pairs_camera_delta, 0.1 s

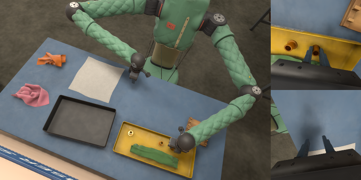R -5 -76 1157, -9 45 89, -34 83 -45, 44. L 237 355 1043, -10 44 89, 94 35 -7, 22. Base. Camera 1089, 9 -44 -89

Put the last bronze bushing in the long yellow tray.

L: position x=+0 y=+0 z=+1 grip=+22 | base forward=+0 left=+0 turn_left=+0.0
